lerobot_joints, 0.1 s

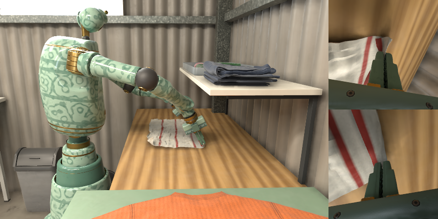R joints 87 33 -113 74 -136 55 -34, 634 -260 787, 44 -9 -90, 88 -15 44, 2. L joints 56 21 -56 60 41 -48 -47, 706 183 787, 69 -13 -71, 70 -12 71, 2. Torso joints 304. Base. Camera 225 -1365 1229, 18 96 -23, 98 -19 0
{"right_j1.pos": 87.4, "right_j2.pos": 33.4, "right_j3.pos": -112.7, "right_j4.pos": 74.2, "right_j5.pos": -135.7, "right_j6.pos": 55.5, "right_j7.pos": -33.8, "right_grip.pos": 2, "left_j1.pos": 55.9, "left_j2.pos": 21.1, "left_j3.pos": -56.2, "left_j4.pos": 60.2, "left_j5.pos": 40.6, "left_j6.pos": -47.5, "left_j7.pos": -47.0, "left_grip.pos": 2, "t1.pos": 304.4, "forward.pos": 0.0, "left.pos": 0.0, "turn_left.pos": 0.0}

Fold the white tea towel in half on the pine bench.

{"right_j1.pos": 89.9, "right_j2.pos": 35.4, "right_j3.pos": -113.2, "right_j4.pos": 79.2, "right_j5.pos": -138.0, "right_j6.pos": 57.8, "right_j7.pos": -32.0, "right_grip.pos": 5, "left_j1.pos": 56.1, "left_j2.pos": 22.7, "left_j3.pos": -55.6, "left_j4.pos": 64.3, "left_j5.pos": 42.4, "left_j6.pos": -51.7, "left_j7.pos": -45.5, "left_grip.pos": 0, "t1.pos": 304.4, "forward.pos": 0.1, "left.pos": -0.1, "turn_left.pos": 0.0}
